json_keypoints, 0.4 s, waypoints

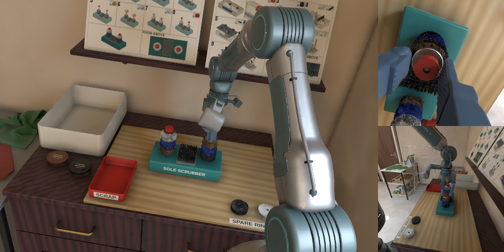R 607 130 174, -5 0 -100, -100 6 5, 37. Camera -409 270 855, 84 -5 -54, 1 -99 11
{"arm": {"points": [613.1, 130.0, 293.4, 635.7, 128.3, 172.2, 578.9, 131.8, 175.0]}}

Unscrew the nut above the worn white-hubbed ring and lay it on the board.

{"arm": {"points": [617.5, 137.8, 292.5, 629.9, 119.0, 171.3, 600.2, 167.5, 174.1]}}
